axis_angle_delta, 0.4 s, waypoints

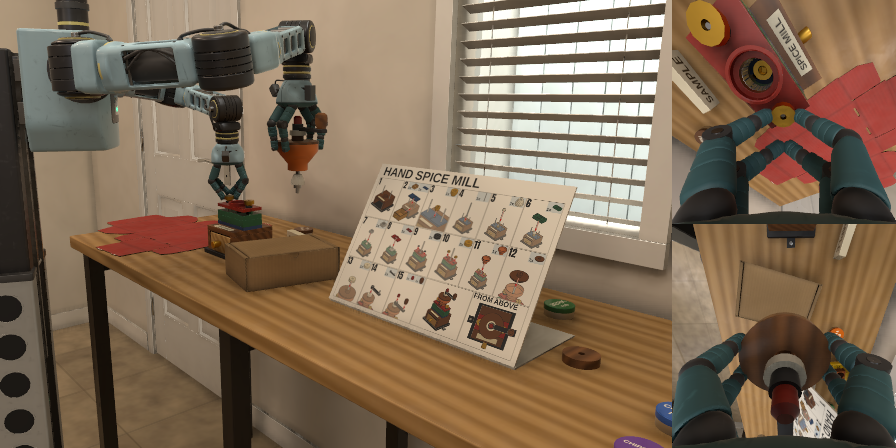R 490 -157 301, 0 0 -100, 92 39 0, 76, tips 19 -45 131, 19 47 131, -19 47 131, -19 -45 131. L 390 159 150, 2 8 -100, -97 23 0, 19, tips 19 17 131, 19 -18 131, -19 -6 127, -19 7 126. Base. Camera 148 -1403 406, 32 92 -21, 95 -33 1

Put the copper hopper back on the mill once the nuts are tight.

right position: 0.0 0.0 0.1; rotation: 0.17 -0.99 0.01 0.1; gripper: 6.1; thumb: -0.1 2.9 -0.3; index: 0.8 -4.2 -0.9; middle: 0.8 -4.3 -0.9; ring: 0.3 4.0 -0.9
left position: 0.2 0.0 0.0; rotation: 0.00 0.01 -1.00 6.1; gripper: 0.4; thumb: -0.1 -1.3 -0.5; index: 0.0 2.0 -0.8; middle: 0.0 0.5 -0.2; ring: 0.0 -0.5 -0.2
base: 0.0 0.0 0.0
